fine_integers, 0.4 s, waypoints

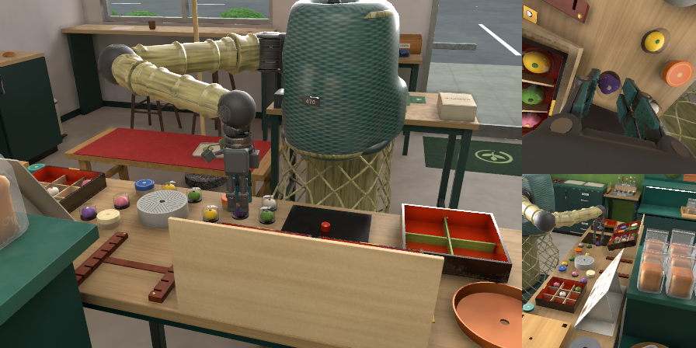R 641 13 939, 0 0 -100, -92 -39 0, 41. Base. Camera 1460 553 1460, -78 -46 -42, -50 87 -1
64112,1253,93902,26159,-17393,57,4051,0,0,0

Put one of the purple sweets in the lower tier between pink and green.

66637,-14443,94933,25685,-18013,27,3670,4,0,6
